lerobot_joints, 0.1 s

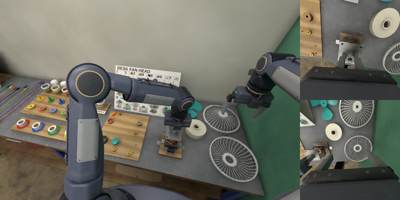R joints -18 17 -20 83 -14 80 1, 465 -281 284, 0 0 -100, -1 -100 0, 110. L joints -19 43 27 95 -37 65 67, 411 -34 150, 0 0 -100, 8 -100 0, 25. Torso joints 515. Base. Camera 52 15 711, 69 14 -71, 19 -98 0
{"right_j1.pos": -17.8, "right_j2.pos": 17.2, "right_j3.pos": -20.4, "right_j4.pos": 83.2, "right_j5.pos": -14.3, "right_j6.pos": 80.3, "right_j7.pos": 1.1, "right_grip.pos": 100, "left_j1.pos": -18.8, "left_j2.pos": 42.8, "left_j3.pos": 26.6, "left_j4.pos": 95.0, "left_j5.pos": -36.6, "left_j6.pos": 65.4, "left_j7.pos": 67.1, "left_grip.pos": 23, "t1.pos": 515.3, "forward.pos": 0.0, "left.pos": 0.0, "turn_left.pos": 0.0}

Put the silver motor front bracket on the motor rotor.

{"right_j1.pos": -17.8, "right_j2.pos": 17.2, "right_j3.pos": -20.4, "right_j4.pos": 83.2, "right_j5.pos": -14.3, "right_j6.pos": 80.2, "right_j7.pos": 1.1, "right_grip.pos": 100, "left_j1.pos": -18.7, "left_j2.pos": 43.2, "left_j3.pos": 26.2, "left_j4.pos": 95.4, "left_j5.pos": -37.0, "left_j6.pos": 64.5, "left_j7.pos": 67.3, "left_grip.pos": 0, "t1.pos": 515.3, "forward.pos": 0.1, "left.pos": 0.0, "turn_left.pos": 0.0}
